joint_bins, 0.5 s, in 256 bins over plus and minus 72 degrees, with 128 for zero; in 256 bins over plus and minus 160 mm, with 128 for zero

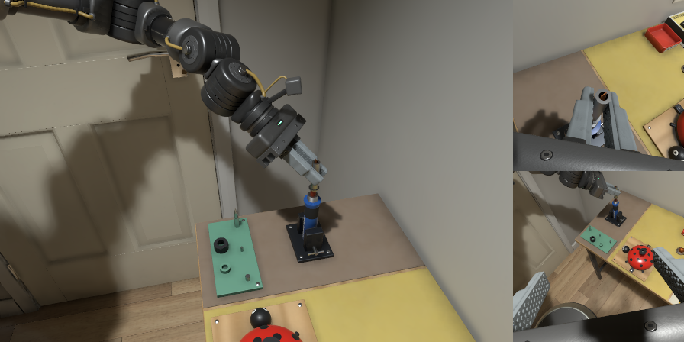R joints 105 32 -62 138 -65 2 -49, 396 -15 500, 24 73 -64, 96 -26 6, 110. L joints 36 62 -47 102 -28 -29 -99, 627 408 175, 78 -15 -61, -19 -98 0, 12. Torso joints 812. Camera 682 -83 586, -24 73 -64, 96 29 -3

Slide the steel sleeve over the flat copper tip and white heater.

128 128 128 128 128 128 128 255 125 127 127 126 133 129 124 0 128
